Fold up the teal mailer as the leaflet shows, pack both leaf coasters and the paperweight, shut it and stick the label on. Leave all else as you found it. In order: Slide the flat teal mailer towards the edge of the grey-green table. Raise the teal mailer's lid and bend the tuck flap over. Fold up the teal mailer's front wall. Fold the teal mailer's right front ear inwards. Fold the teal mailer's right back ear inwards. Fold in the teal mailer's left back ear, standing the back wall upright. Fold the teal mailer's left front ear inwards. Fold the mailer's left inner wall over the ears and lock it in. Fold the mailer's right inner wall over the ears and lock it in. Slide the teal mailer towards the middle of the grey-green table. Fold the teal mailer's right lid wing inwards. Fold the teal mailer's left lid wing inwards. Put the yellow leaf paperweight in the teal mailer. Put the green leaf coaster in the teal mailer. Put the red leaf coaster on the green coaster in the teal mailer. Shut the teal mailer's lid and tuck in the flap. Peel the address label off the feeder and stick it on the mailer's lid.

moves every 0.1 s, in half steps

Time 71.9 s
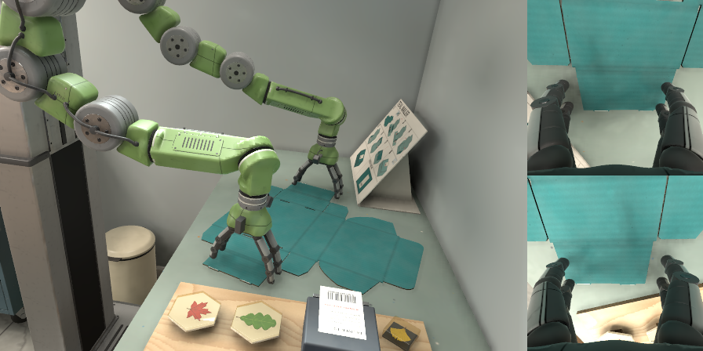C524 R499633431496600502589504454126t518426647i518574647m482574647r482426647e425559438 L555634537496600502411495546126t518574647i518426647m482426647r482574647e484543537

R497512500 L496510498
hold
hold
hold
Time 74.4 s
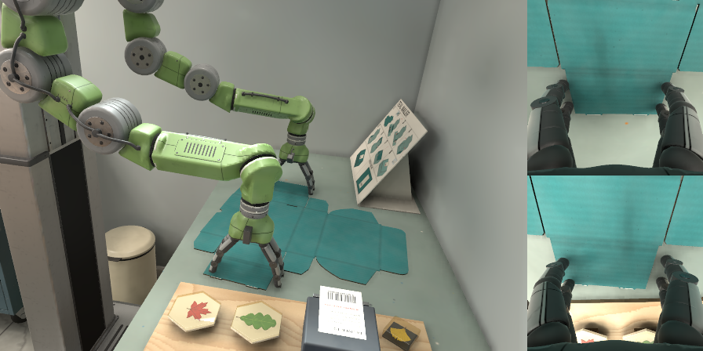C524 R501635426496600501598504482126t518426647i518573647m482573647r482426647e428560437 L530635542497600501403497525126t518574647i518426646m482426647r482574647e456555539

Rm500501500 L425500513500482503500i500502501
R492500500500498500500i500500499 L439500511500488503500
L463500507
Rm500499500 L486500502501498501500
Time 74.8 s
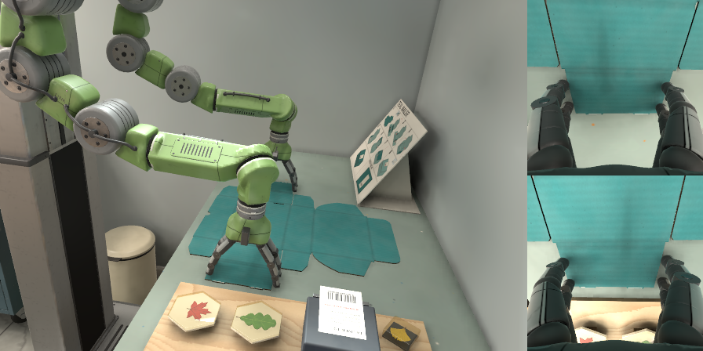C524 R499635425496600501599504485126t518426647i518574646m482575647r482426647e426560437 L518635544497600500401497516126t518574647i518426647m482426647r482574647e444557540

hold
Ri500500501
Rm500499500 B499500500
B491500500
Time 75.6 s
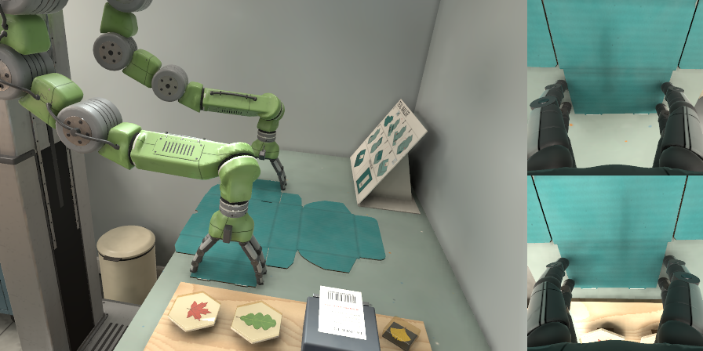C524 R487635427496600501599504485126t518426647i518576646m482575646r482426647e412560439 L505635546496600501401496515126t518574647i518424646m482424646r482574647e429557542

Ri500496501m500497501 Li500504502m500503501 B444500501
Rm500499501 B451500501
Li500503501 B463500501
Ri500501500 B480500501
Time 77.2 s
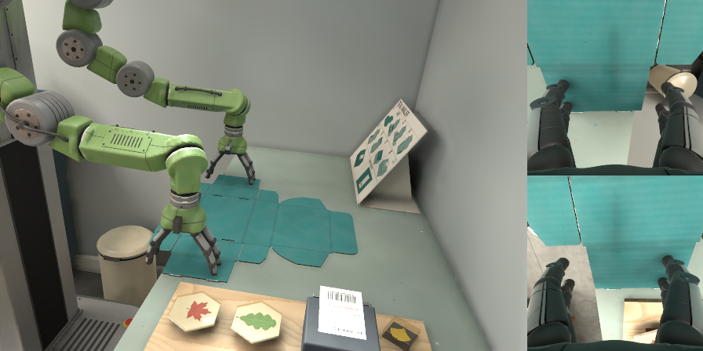C524 R464634431497600501599503485126t518426647i518574646m482575646r482426647e391560443 L482634550497600500401497515126t518573647i518427647m482426646r482573647e408557546

R523416498 L501468501479500504500t500495500i500505500m500506500r500496500
R539398507500500497500i500501500m500501500 L500472503470500503500t500496500i500505500m500504500r500496500
R552404520500500494500m500501500 L496484507467500503500t500497500i500505500m500503500r500496500
R564414533497500491500 L494490508465500503500t500497500m500503500
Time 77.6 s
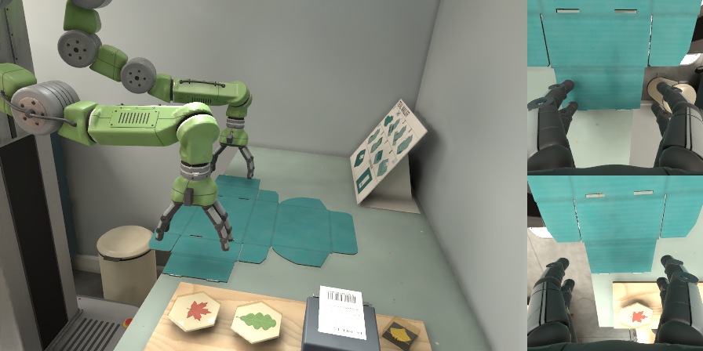C524 R471619432499600500599501485126t518426647i518574647m482574646r482426647e396553443 L482630550496599484401498516118t518567647i518433647m482433647r482567647e410555549

R569422539498502489500 L494492508465500503500t500497500
R571426543499500487500 L493494507465498503500t500495502i500510502m500509502r500492502
R571428543499500487500 L493492507466498502500t500500499i500500499m500500499r500500499
R571428543498500486500 L493494504479500501500t500497501i500506501m500506501r500494501
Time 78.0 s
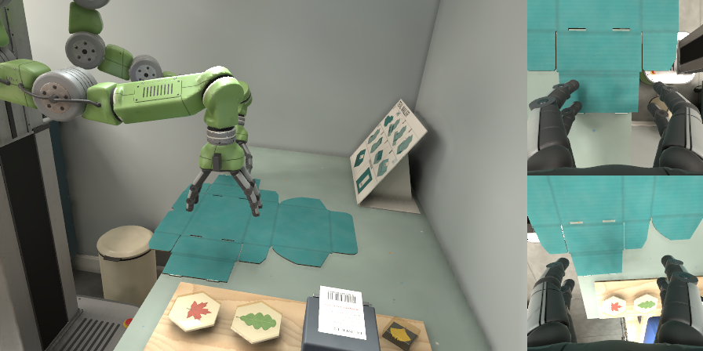C524 R486603440507600499599493485126t518426647i518574647m482574646r482426647e406546445 L481628551494591460401500515107t518563648i518440648m482439648r482560648e413553555

R571428543498500486500 L496496501492500500500t500501499i500495499m500496499r500504499
R569428542499500484500 Lr500504499
R571426541499500484500 Lt500502499
R571428541499500484500
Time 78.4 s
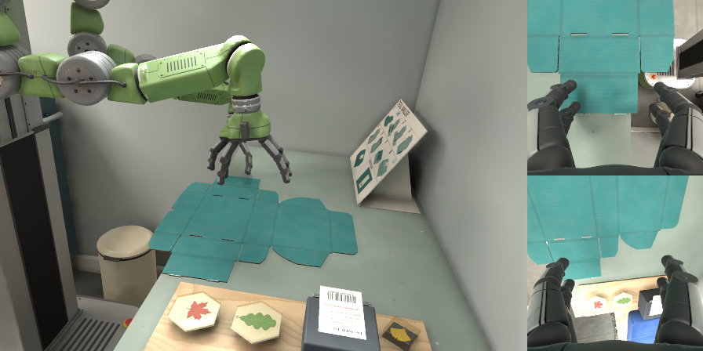C524 R503586451517598497597482485126t518426647i518574647m482574646r482426647e416538449 L481628551494588453401501515111t518563647i518437647m482437647r482563647e414553556

R572428542498500486500
R571428543498500486500
R571426543499500484500
R569428542499500484500
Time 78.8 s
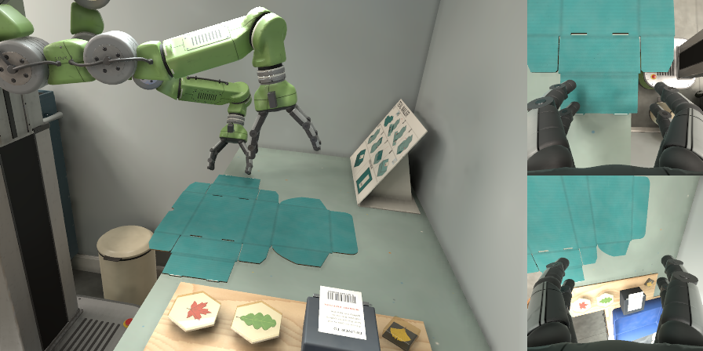C524 R519571460527596496595473485126t518426647i518574647m482574646r482426647e427527454 L481628551494588454401501515112t518564647i518436647m482436647r482564647e414553556

R571428541499500484500
R569428542499498484500
R569426542499498484500
R569428542498500486500
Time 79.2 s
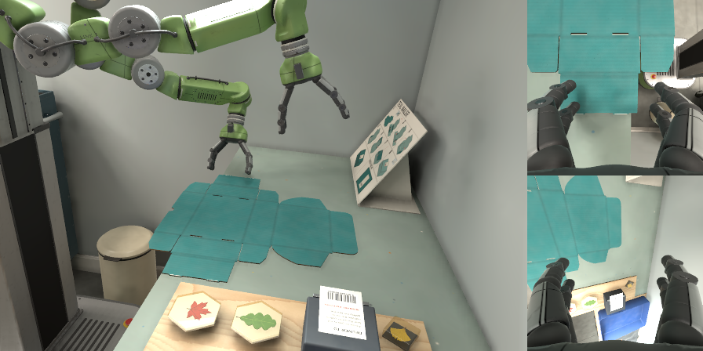C524 R533558468534594495593465486126t518426647i518574647m482574646r482426647e438514459 L481628551494588454401501515112t518564647i518436647m482436647r482564647e413553556

R565432538498500486500
R540456523498500489500
R511482506
L497498497
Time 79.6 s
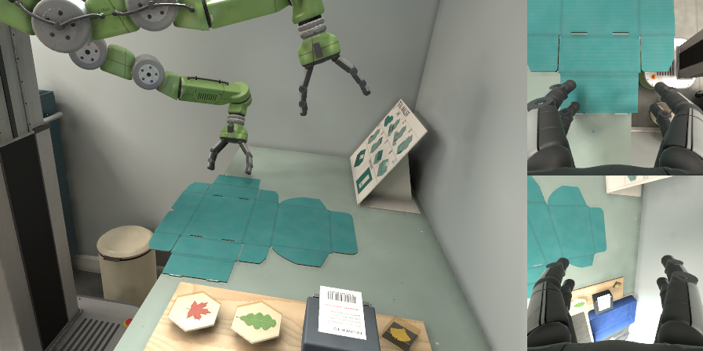C524 R545547475541591493590458487126t518426647i518574647m482574646r482426647e444503463 L481628551494588453401501515112t518564647i518436647m482436647r482564647e413553556

hold
R496500496501500499500
R497500497
R483516488500500503500 L501500499503500500500t500505500i500495500m500495500r500505500
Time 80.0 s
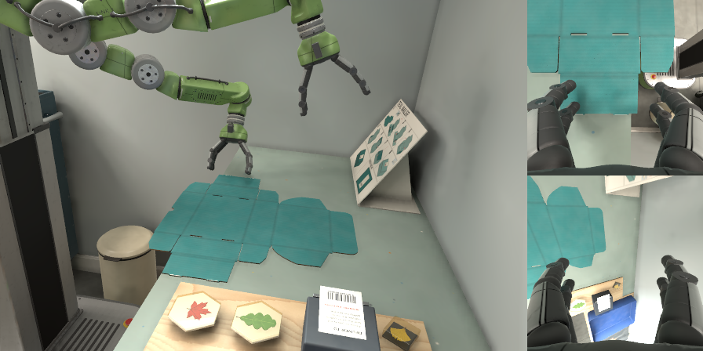C524 R544547474542591493589457486126t518426647i518574647m482574646r482426647e443504463 L481628551494588454401501515112t518564647i518436647m482436647r482564647e414553556

R456546467503500509500e479556481 L506500497510500499500t500510500i500490500m500490500r500510500e506498500
R434570452502498514500 L510500493516500499500
R427578445502498514500 L510500490516500499500
R427576445502500514500 L510500490516500499500m500499500
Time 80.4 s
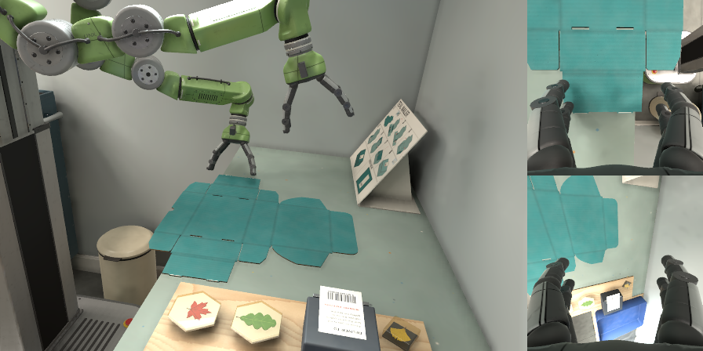C524 R535557468536593495592463487126t518426647i518574647m482574646r482426647e437518458 L483629551494591460401500515126t518574647i518426647m482426647r482574646e414553554

R427578448502500517500 L510502493516500499500
R428578449502500517500 L511502495517500498500
R428580449502498517500 L513502496517498498500
R428578449502498517500 L511502495516498499500
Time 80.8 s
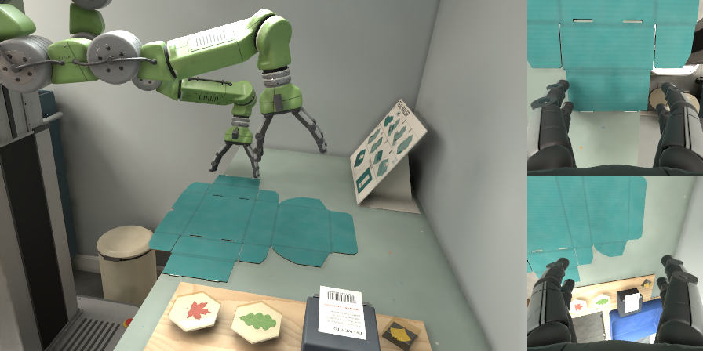C524 R519576456525597497596475487126t518426647i518574647m482574646r482426647e427530452 L486629550495596472401499515126t518574647i518426647m482426647r482574647e415553551

R427578448502500517500 L510502493516500499500
R428578447501500516500 L510502493516500499500
R428578447501500516500 L511502495516500499500
R429576451502500517500 L511502495517500498500
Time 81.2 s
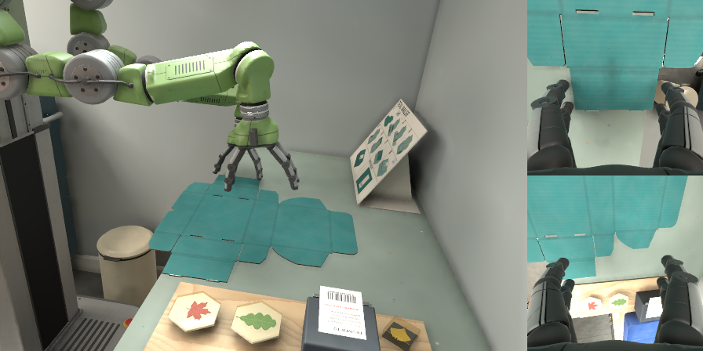C524 R506590447516599498598484487126t518426647i518574647m482574646r482426647e418539447 L488630549495598481401498514126t518574647i518426647m482426647r482574647e417553549

R429578451502498517500e467542479 L510502493517500498500e504500493
R430578448501498516500e483526488 L511502495516498499500e510506488
R428578449501500516500 L511502495516498499500
R431576452502500514500 L511504495514500498500
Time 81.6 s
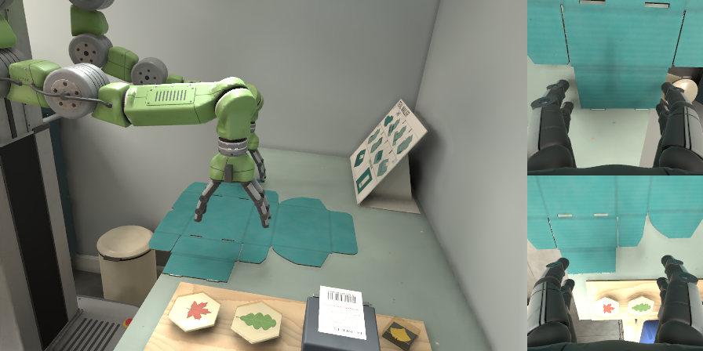C524 R491607436504600499599496488126t518426647i518574647m482574646r482426647e410545443 L491631548496600493401497513126t518574647i518426647m482426647r482574647e418554547

R434584455502500514500 L506508495511500498500
R449588469501500510500 L503510497507500499500
R468594486 L500512497
R485580498 L500510500
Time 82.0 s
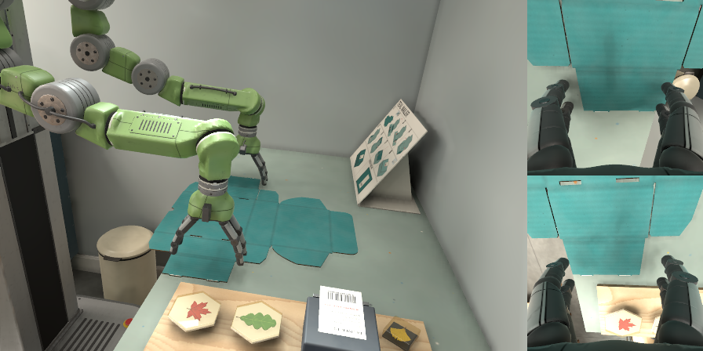C524 R478627428496600501599505488126t518426647i518574647m482574646r482426647e406552440 L493633548496600500401496513126t518574647i518426647m482426647r482574647e419555545

R493556501 L499512501
R499528501
R496510501 L497502500
R496502501
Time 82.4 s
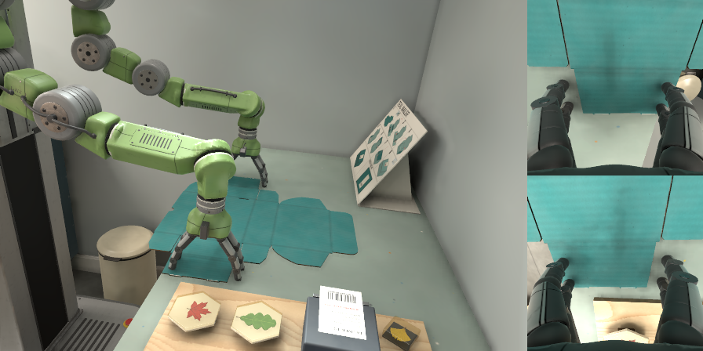C524 R478635429496600500599504488126t518426647i518575647m482574646r482426647e406555440 L493635548497600500401497513126t518574647i518426647m482426647r482574647e419555545

Ri500499500 L497500500
L497500500501500501500
hold
hold
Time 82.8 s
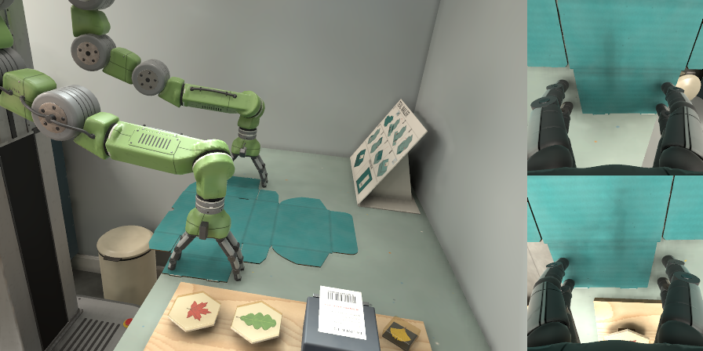C524 R478635429497600500599504488126t518426647i518575646m482575646r482426647e405555440 L493635548496600500401496513126t518574647i518426647m482425646r482574647e420555545

R486500502i500498501m500499501e496492501 L486500502m500501500e493492501
R473500503 L473500503
R466500505m500498501 L466500505500502500500
R463500504501502501500 L463500504500504500500
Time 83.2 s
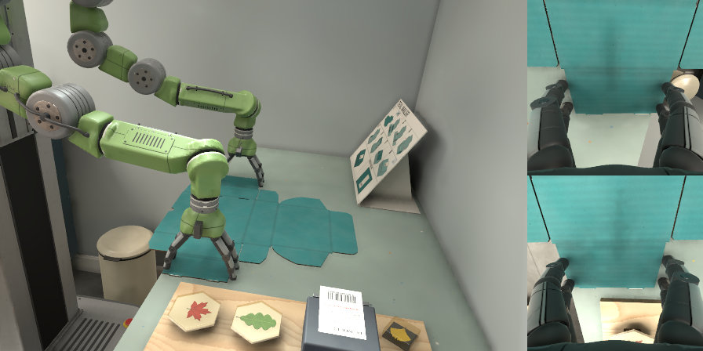C524 R474635429497600500599503488126t518426647i518575646m482576646r482426647e401555441 L489635548497600500401497514126t518574647i518425646m482425646r482574647e415555546

R463500504i500497501m500497501 L463498504i500502501
R463500504500504503500m500497501 L466498505500504500500
R464500506i500497501 L480500502
R466500505 L493500501
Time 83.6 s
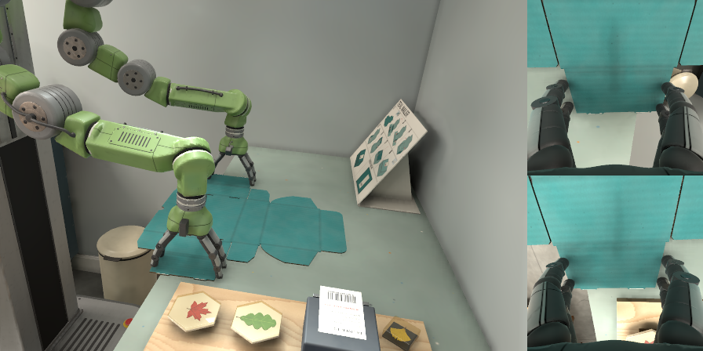C524 R468635430496600501599504486126t518426647i518574646m482574647r482426647e395556442 L483635549497600500401497516126t518574647i518425646m482426646r482574647e409556546

R479500504 Li500502500
R490500501500502500500
hold
hold
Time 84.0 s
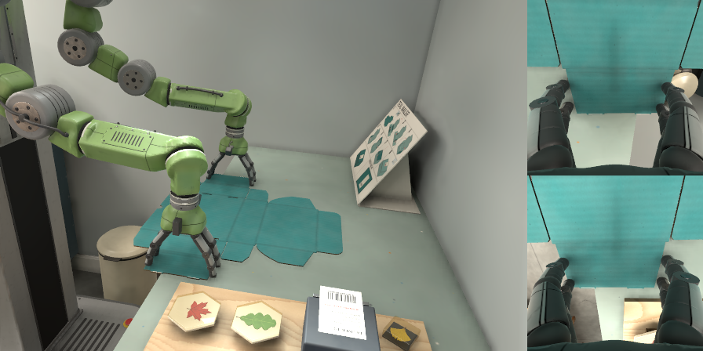C524 R464635431497600500599503485126t518426647i518574647m482574647r482426647e392556443 L483635549497600500401497516126t518574647i518426646m482426646r482574647e409556546

R510456499 L501480501490500501500t500497500i500504500m500503500r500497500
R524414499 L503464503477500502500t500495500i500506500m500506500r500491500
R544394509500500497500i500500499m500500499 L501468507470500503500t500495500i500505500r500495500
R553402522500500494500i500501500m500501500 L494484508466498505500t500496500i500505500m500505500r500496500
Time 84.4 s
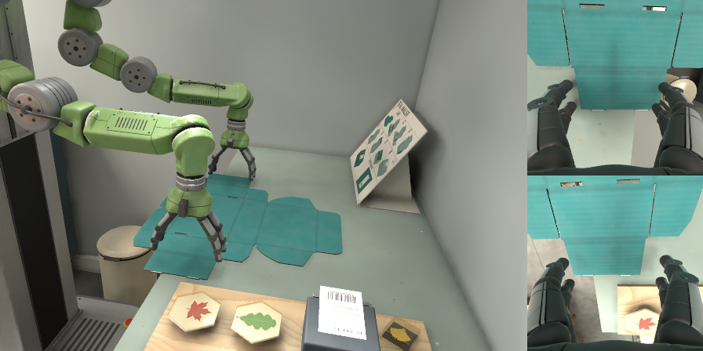C524 R468624431497600500599503485126t518426647i518572647m482572647r482426647e395551442 L483631549496599490401498516122t518570647i518432647m482431647r482568647e410554548

R564412533499500490500 L494490508465498503500t500497500m500504500r500497500
R569420539498500489500i500501500m500501500 L494490508463500502500t500497500
R572426542498500489500 L494492508463500502500m500501500r500501500
R572424542498500486500 L494492505466498502500t500495502i500510502m500510502r500491502
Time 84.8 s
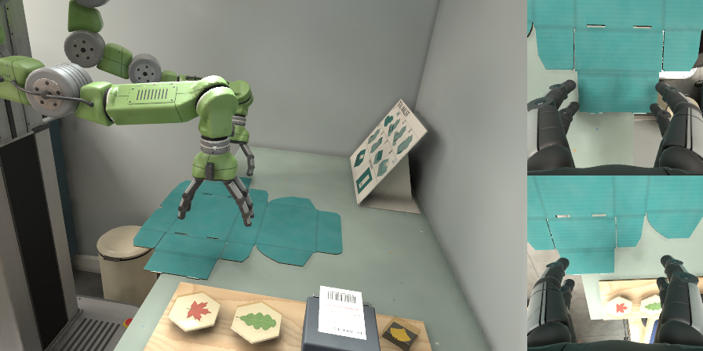C524 R484605439505600499599495485126t518426647i518574647m482574647r482426647e403544444 L482628550494592462401500516113t518565647i518436647m482436647r482565647e413552554

R572426542499500484500 L496494504479498501500t500499500i500501500m500501500r500499500
R569426542499500484500 Lt500496501i500507501m500507501r500494501
R569426542498500486500 Lt500501499i500495499m500496499r500504499
R569426542498500486500 Li500496499m500496499r500503499
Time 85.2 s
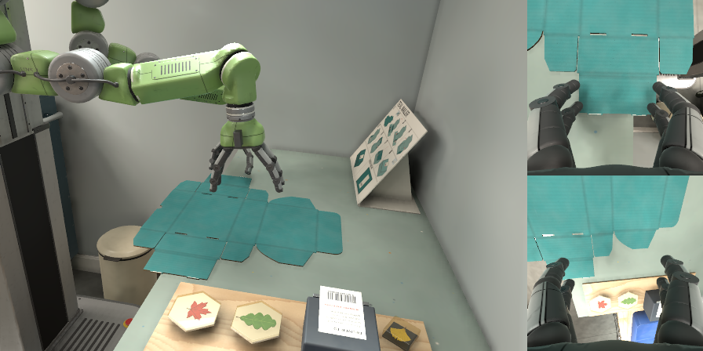C524 R500590448515599497598485485126t518426647i518574647m482574647r482426647e413537448 L482628551494588454401501515105t518562648i518441648m482441648r482560648e415552556

R572426542498500486500
R572426542499500484500
R571428543499500484500
R569426542499500484500
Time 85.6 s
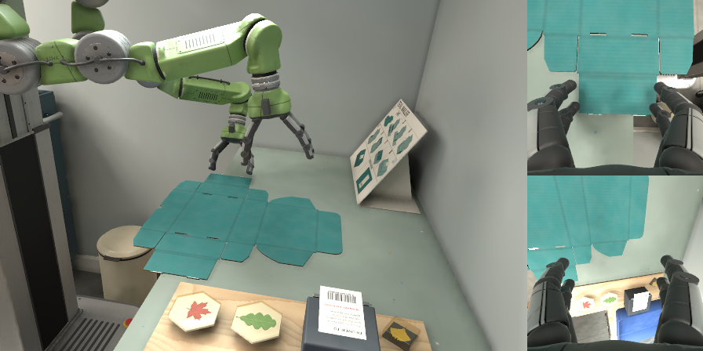C524 R516574457524597496596475485126t518426647i518574647m482574647r482426647e424527452 L482628551494588454401501515111t518564647i518436647m482437647r482564647e415552556

R569426542498498486500
R571426541498500486500
R572426542499500484500
R571426541499500484500e551446526 Le504498502
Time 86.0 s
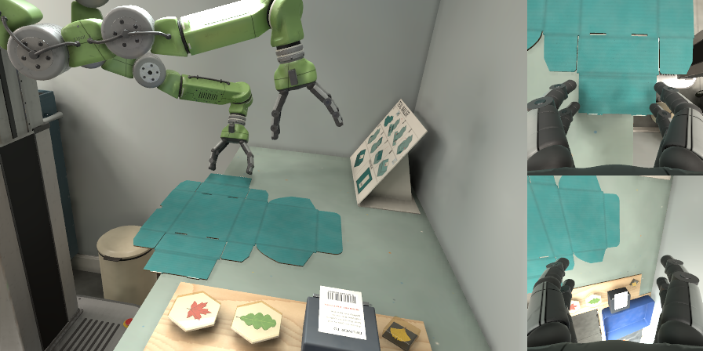C524 R531559466533594494593467485126t518426647i518574647m482574647r482426647e435515458 L482628551494588454401501515111t518564647i518436647m482436647r482564647e415552556

R569426542498500483500e551450529 Le504496502
R564432539499500484500e544442524
R540454523e526456514
R511482506500498494500
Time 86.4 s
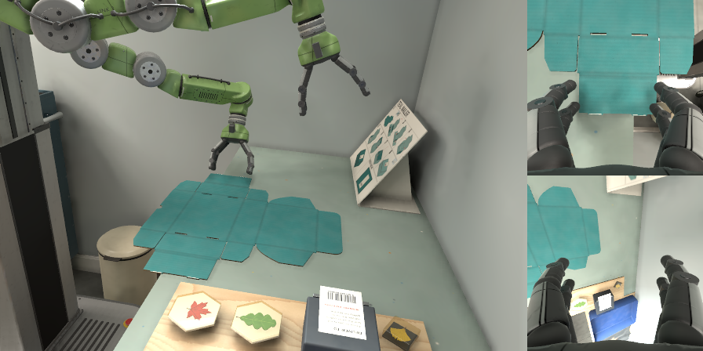C524 R545546474541591493590459486126t518426647i518574647m482574647r482426647e444503463 L482628551494588454401501515111t518564647i518436647m482436647r482564647e415551556

hold
R496500496
hold
hold
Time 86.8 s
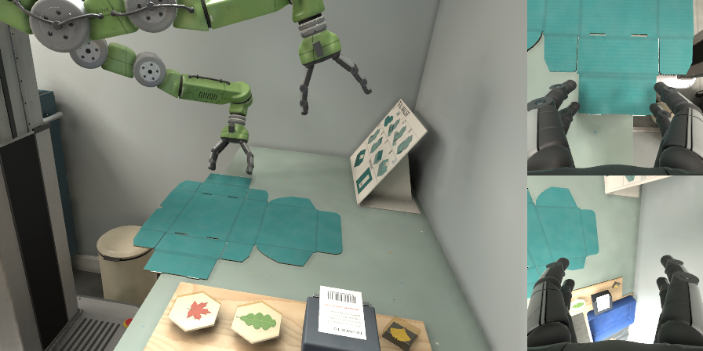C524 R545546474542591494590458486126t518426647i518574647m482574647r482426647e444504463 L482628551494588454401501515111t518564647i518436647m482436647r482564647e415551556

hold
hold
R494498497
R493498496
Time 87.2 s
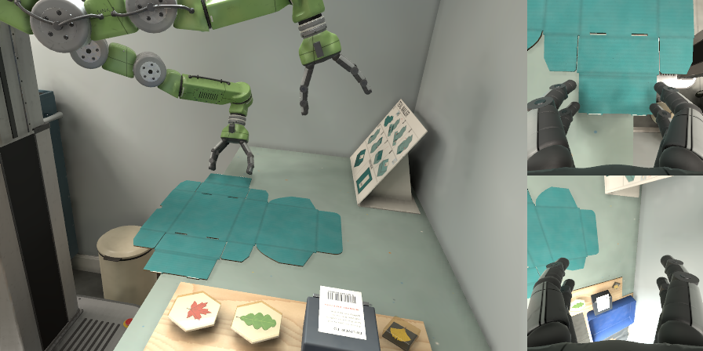C524 R545546474542591494590458487126t518426647i518574647m482574647r482426647e444504463 L482628551494588454401501515111t518564647i518436647m482436647r482564647e415551556

hold
hold
hold
hold
L496516498
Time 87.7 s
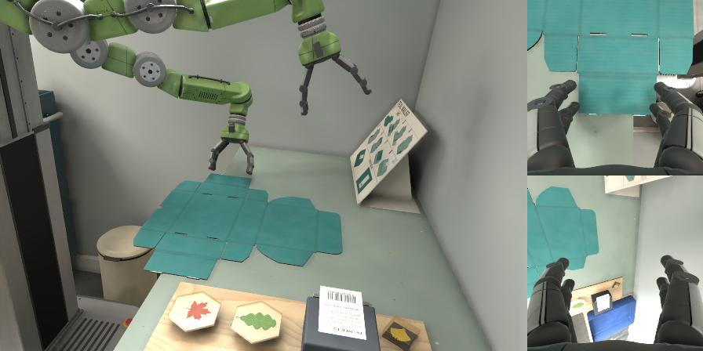C524 R545546474542591494590458486126t518426647i518574647m482574647r482426647e444504462 L482628551494588454401501515111t518564647i518436647m482436647r482564647e415551556

R496500501 L493532498
R496500504 L493536498
R496498504 L497528500500500497500
R497498503 L492518500498500489500
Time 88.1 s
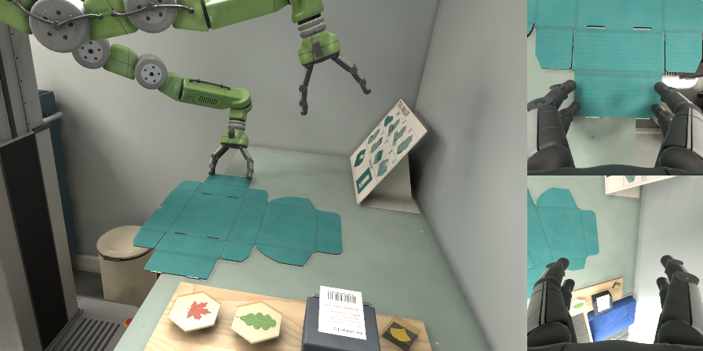C524 R545546474542591494589457486126t518426647i518574647m482574647r482426647e444504463 L482633551494588454401502515111t518564647i518436647m482438647r482567646e416553556

R500500506 L487514501495502477500
R503502509 L484512501494502467500m500498500r500496502
R501500510 L484510501493500460500m500498500
R500500508 L484510501491502459500m500497500r500495502
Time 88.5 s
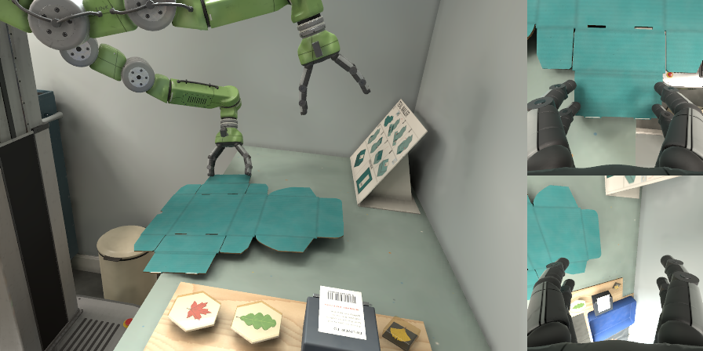C524 R545546475542591494590458486126t518426647i518574647m482574647r482426647e444503464 L481631551511587452403520514111t518564647i518436647m482437647r482567645e405556554

R500500508 L484510501492502456500r500494502
R503500509 L484510501490502454500r500494502
R504500507 L486512500490502454500m500498500r500494502
R504500507 L489512500490502454500r500494503
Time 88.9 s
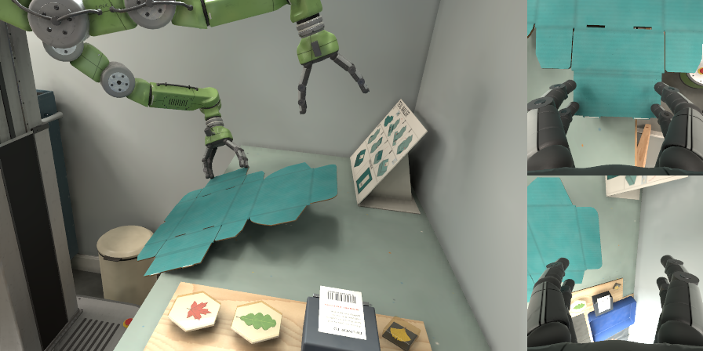C524 R544546477542591494589457486126t518426647i518574647m482574647r482426647e444502464 L478629551534578448413547514112t518564647i518436647m482435646r482565646e391560550

R503502509 L490512501492500453500r500494503
R503504509 L492512500492500453500r500494503
R505502509 L493512498490500454500
R507502507 L496512498490502454500m500501500r500494502
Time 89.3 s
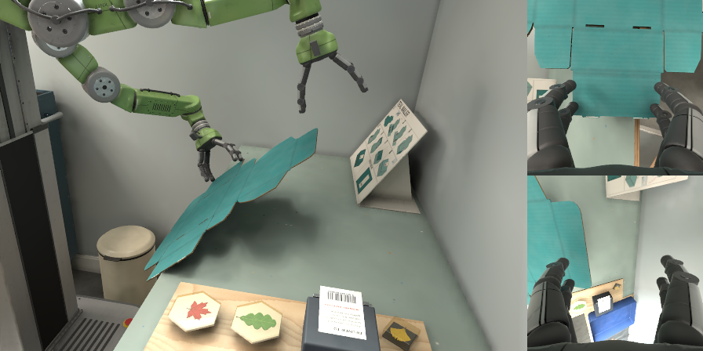C524 R544546478542590494589457487126t518426647i518574647m482574647r482426647e444502465 L475629552555563445430571511112t518564647i518436647m482434646r482564647e382564545

R507506507 L499512499490502457500
R506530503500500503500 L506510497492500471500m500502501
R501552501 Lm500503501
R490554501500500506500 L514508495496500493500m500504501
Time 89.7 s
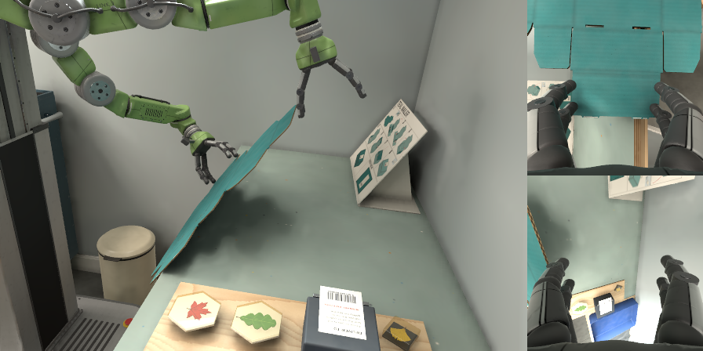C524 R544551479541591494590458487126t518426647i518574647m482574647r482426647e445504465 L473629552564551443443582510112t518564647i518436647m482434646r482564646e379566543

R476538503500500506500 Lm500504501
R469512505501500507500 L517508495497500497500m500504501
R467498506503500509500 L517508495497500503500m500505502
R477488505 L521508494500500511500
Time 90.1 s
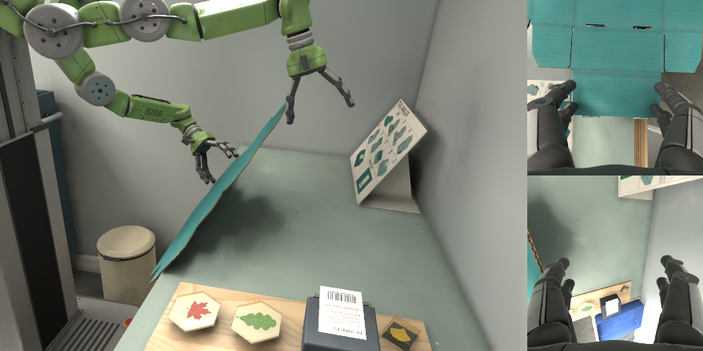C524 R537554480537593495592462486126t518427647i518574647m482574647r482426647e441509465 L473628552564553444442581510112t518564647i518436647m482434646r482565646e379565543

R486494502 L524510494499502520500r500494503
R489498502500500503500 L526512495501502527500m500505501
R491500503 L524514494502500528500m500505501
R494508503 L526516492503500533500m500506501
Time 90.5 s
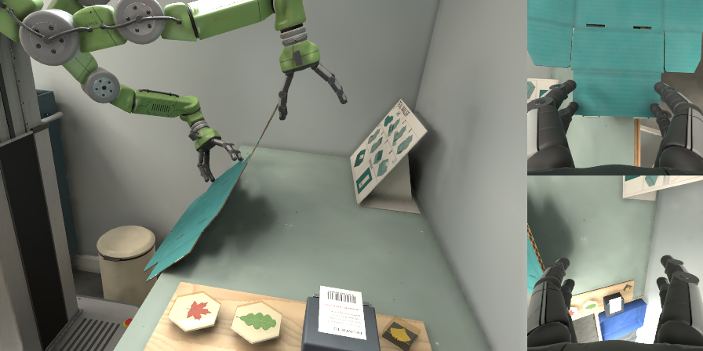C524 R533553480536593495592463486126t518427647i518574647m482574647r482426647e438511465 L475629552552566446427568512112t518564647i518436647m482434646r482565647e382563545

R496514501 L526518492502500534500
R494518503t500498499 L524520494502502537500m500506502r500493502
R493520504 L521524494502502537500
R489522505 L519526494503500538500m500506502r500492502
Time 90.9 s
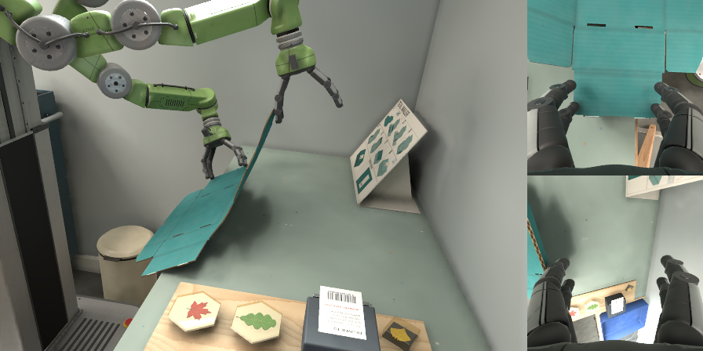C524 R531555480536593495592464486126t518427647i518574647m482574647r482426647e436514465 L478629552533579448412546514112t518564647i518436647m482436646r482566647e392560550

R484522504 L517528495503500538500r500491502
R480526505 L516528493504500540500
R476526506 L511530495503500538500r500490503
R463522507 L507530496502500534500r500489503
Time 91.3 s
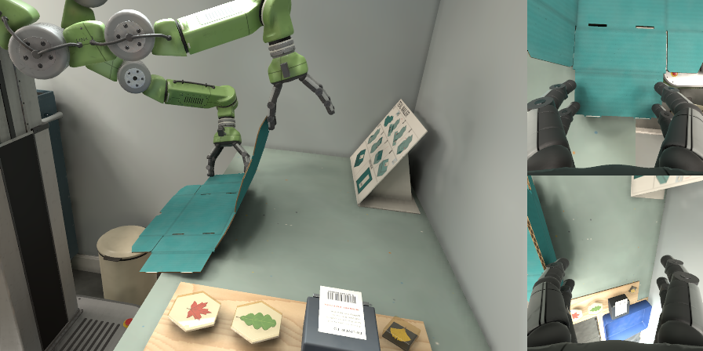C524 R527560481536593495592463486126t518426647i518574647m482574647r482426647e432520465 L481631551509587452403518515112t518564647i518436647m482437647r482567646e406556554

R452516510 L502530496500500530500r500488503
R439508511 L497526497501500521500r500487503
R427502513500500503500t500498500e449538498 L494524497500500511500m500503501r500486503e515500505
R412508514501500510500 Lr500485504
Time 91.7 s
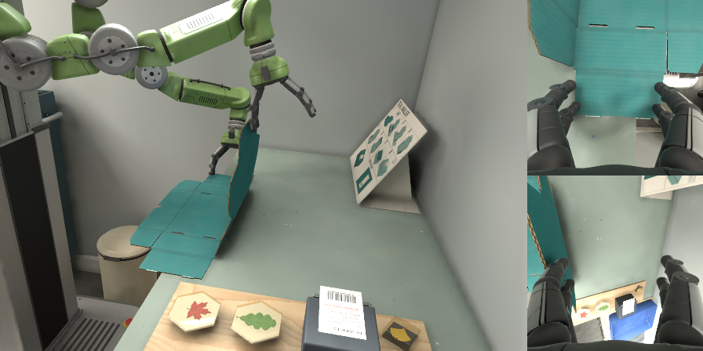C524 R514562483536593495592463486126t518426647i518574647m482574647r482426647e422527464 L482633551494589454401501515112t518564647i518436647m482437647r482567646e417553556

R402520515501500518500 Lm500503501
R403532517501500524500t500499499 L492520497497500500500r500485504
R406542517503500527500 Lr500485503
R408550515505500528500t500499499 Lm500504501r500484503
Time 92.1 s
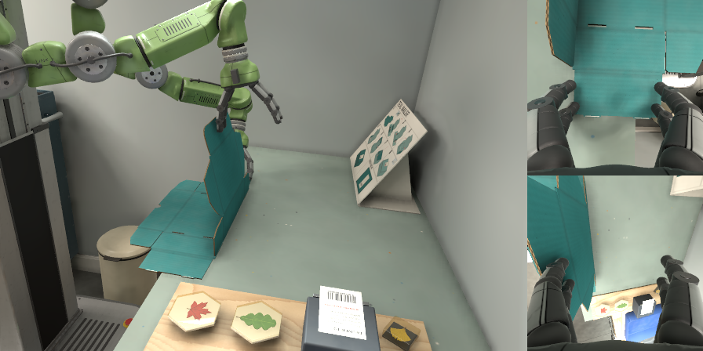C524 R494568486524597497596476486126t518425646i518574647m482574647r482426647e411531463 L482633551493589454401501516112t518564647i518436647m482436647r482566646e417553556

R412556514503500530500
R416564513503500530500
R422570513503500530500 Lr500483503
R427578513503500533500t500500499
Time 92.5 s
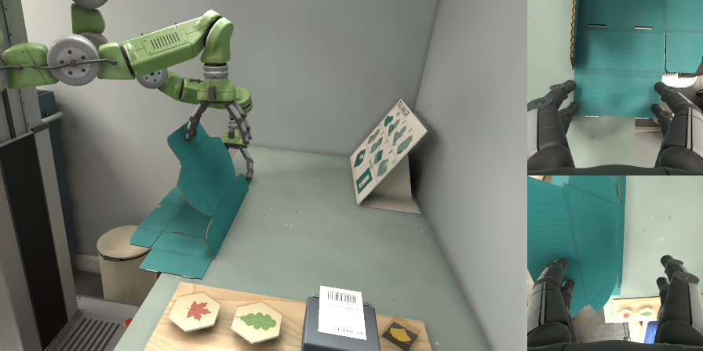C524 R475581489504600500599496485126t519425646i518574647m482574647r482426647e403533461 L482633551493589454401500516112t518564647i518436647m482435646r482566646e417553556

R436582511503500535500t500501500
R443588509504500537500
R449590510506500536500 Lr500483504
R460584507505500528500 Lm500506502
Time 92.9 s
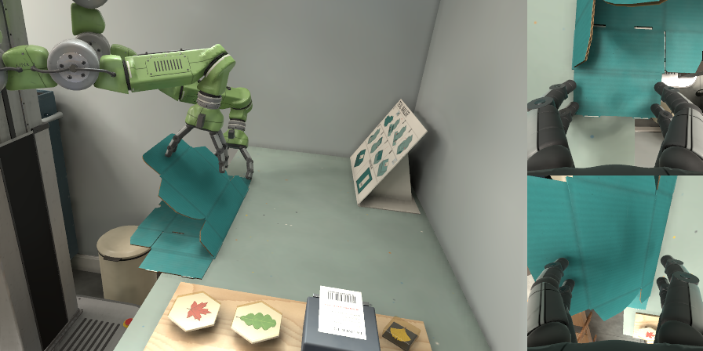C524 R462599491479598503597521485126t519426646i518574647m482574647r482426647e404536461 L482633551493589455401500516112t518564647i518436647m482435646r482565646e417553556

R472572505504500521500t500500501 L494520497r500482504
R477566505504500516500
R480560505504500513500t500501501
R489538502501500507500t500502501 Lr500481504
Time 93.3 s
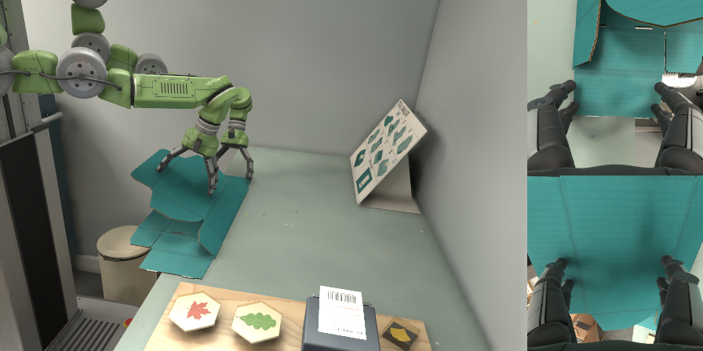C524 R456611492467594505593534486126t519424646i518574647m482574647r482425646e407540462 L482633551493589455401501516112t518564647i518436647m482436647r482566646e417553556

hold
Rt500503501 Lr500480503
Ri500501500
R503496500r500501501 Lm500506501
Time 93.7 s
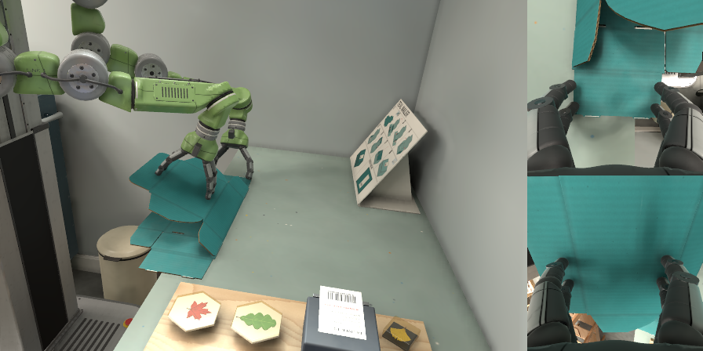C524 R455614492465593505592536486126t519425647i518574647m482574647r482425646e407540462 L482633551493589455401500516112t518564647i518436647m482435647r482565646e417553556

R516462499499500490500e487498495 Lr500480503
R530424497498500480500t499502500r500501500e478490494
R538406494497500473500 Lm500507502r500479504
R544406492494500470500
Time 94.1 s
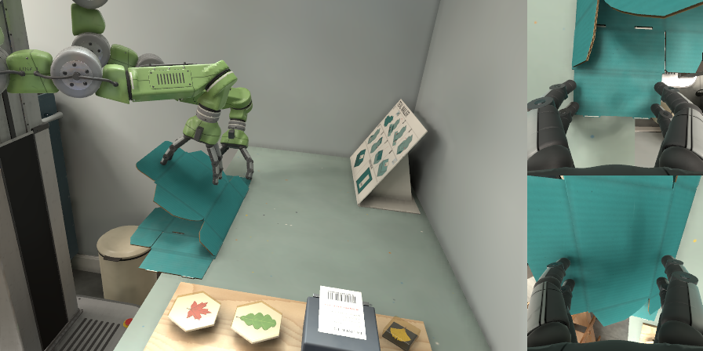C524 R460601491476597504596524486126t518428647i518575647m482574647r482427647e404538461 L482633551493589455401500516112t518564647i518436647m482435646r482565646e417553556

R550412486493500469500e489486497 Lr500478504e494508500
R554416479494500467500t500499500e494498497 Le494506500
R560424474495500469500 Lm500508502
R566428471495500472500t501499500
